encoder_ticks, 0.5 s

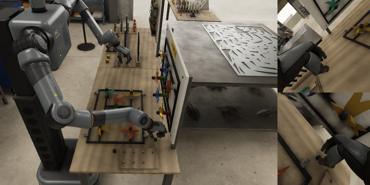R joints 25 45 -51 82 34 -31 27, 620 -232 43, 5 3 -100, 94 34 6, 26, tips 16 25 123, 25 67 124, 6 68 124, -13 40 67. L joints -22 97 -30 117 3 -13 81, 414 400 135, 1 1 -100, -99 17 -1, 26, tips 16 -26 124, 25 -68 125, 6 -68 124, -13 -40 66. Torso joints 774. Base. Camera 485 -966 913, 3 79 -62, 100 -1 4
2335,2565,1464,2977,2440,1696,2351,26,16,25,123,25,67,124,6,68,124,-13,40,67,1793,3155,1705,3385,2085,1895,2966,26,16,-26,124,25,-68,125,6,-68,124,-13,-40,66,774,0,0,2048

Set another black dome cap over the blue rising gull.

2337,2543,1458,2942,2435,1709,2348,26,17,25,123,25,68,124,6,67,124,-13,40,67,1794,3155,1705,3384,2086,1895,2965,26,16,-26,124,25,-69,125,6,-68,124,-13,-40,66,774,0,0,2048
